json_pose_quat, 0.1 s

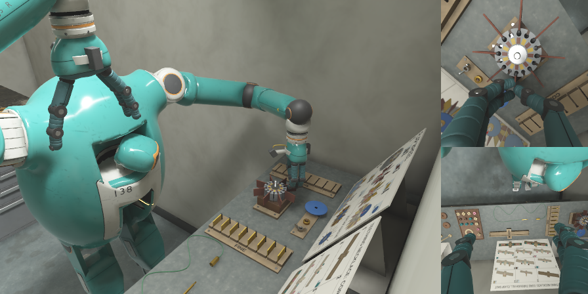R 270 -140 436, 0 1 -100, 0 100 1, 126, tips 0 -75 146, 12 74 147, -12 74 147. L 424 369 80, 4 -4 -100, -69 72 -6, 0, tips 0 7 144, 12 -6 146, -12 -6 146. Base. Camera 742 -399 660, -54 69 -48, 79 61 -2
{"right": {"position": [0.270, -0.140, 0.436], "rotation": [0.001, 0.001, 1.000, 0.003], "gripper": 0.126, "thumb": [0.000, -0.075, 0.146], "index": [0.012, 0.074, 0.147], "middle": [-0.012, 0.074, 0.147]}, "left": {"position": [0.424, 0.369, 0.080], "rotation": [0.013, -0.374, 0.927, -0.028], "gripper": 0.000, "thumb": [0.000, 0.007, 0.144], "index": [0.012, -0.006, 0.146], "middle": [-0.012, -0.006, 0.146]}, "base": [0.000, 0.000, 0.000]}

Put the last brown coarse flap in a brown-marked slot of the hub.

{"left": {"position": [0.424, 0.369, 0.077], "thumb": [0.000, -0.021, 0.124], "index": [0.012, 0.019, 0.132], "middle": [-0.012, 0.019, 0.132]}}
